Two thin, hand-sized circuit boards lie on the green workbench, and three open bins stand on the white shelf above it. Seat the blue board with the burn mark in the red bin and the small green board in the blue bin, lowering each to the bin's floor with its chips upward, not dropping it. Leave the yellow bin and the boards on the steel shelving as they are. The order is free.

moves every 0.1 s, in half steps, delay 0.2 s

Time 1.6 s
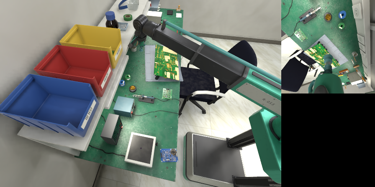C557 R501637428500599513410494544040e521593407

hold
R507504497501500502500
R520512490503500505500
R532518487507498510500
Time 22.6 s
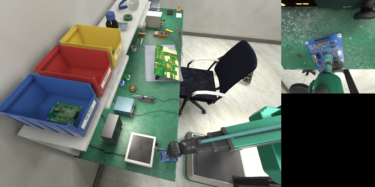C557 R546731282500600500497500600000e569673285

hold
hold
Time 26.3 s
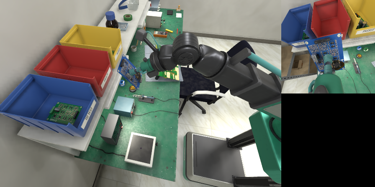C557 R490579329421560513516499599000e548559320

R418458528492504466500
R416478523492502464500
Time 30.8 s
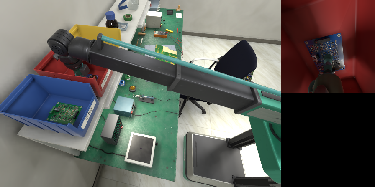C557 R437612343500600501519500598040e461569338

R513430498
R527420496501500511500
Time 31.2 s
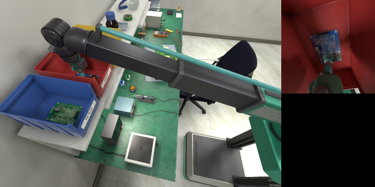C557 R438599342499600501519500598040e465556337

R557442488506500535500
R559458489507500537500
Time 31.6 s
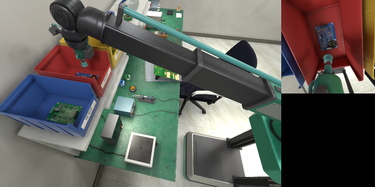C557 R450585340476597504519501598040e487546333

R571480486507500537500
R571484486507500537500
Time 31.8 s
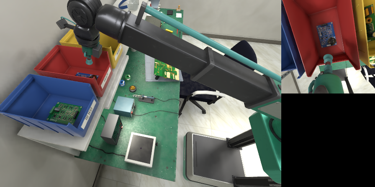C557 R457581339463593507519501598040e501546331

R573488485507500539500
R574490487509500538500
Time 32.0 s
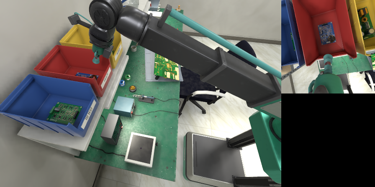C557 R464579337451587509519501598040e514548328

R574492487508500536500
R571494486506500531500
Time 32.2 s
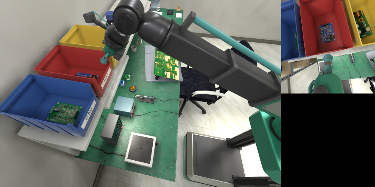C557 R472578336439578511519501598040e527551325

R571496486504500527500
R563498488503500521500
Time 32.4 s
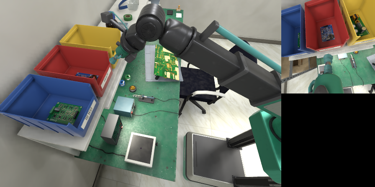C557 R480577334429570513519500598040e539555323

R556500491502500513500
R543500493501500506500
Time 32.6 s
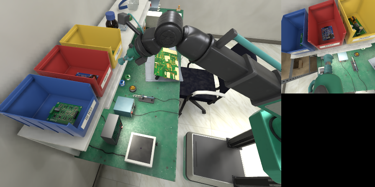C557 R488577333423563514519501598040e549558321

R529500495
R514500498
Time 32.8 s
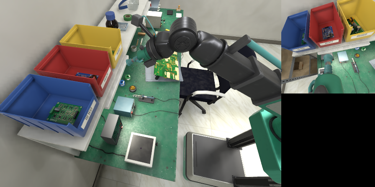C557 R493577332421560515519501598040e554559320

R504500498
hold
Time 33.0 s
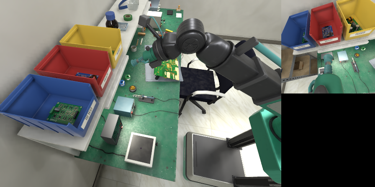C557 R496577331421559515519501598040e556559320

hold
hold
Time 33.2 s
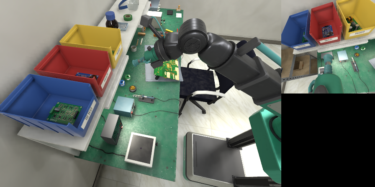C557 R496577331421559515519501598040e556559320

hold
hold
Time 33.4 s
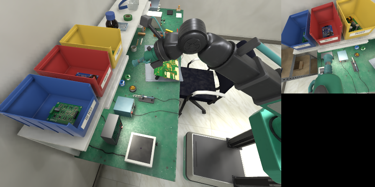C557 R496577331421559515519501598040e556559320

hold
hold
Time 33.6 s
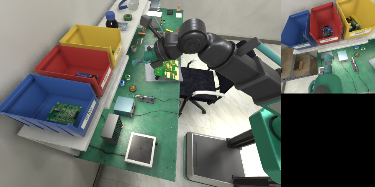C557 R496577331421559515519501598040e556559320

hold
hold
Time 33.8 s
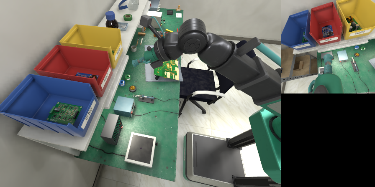C557 R496577331421559515519501598040e556559320

done
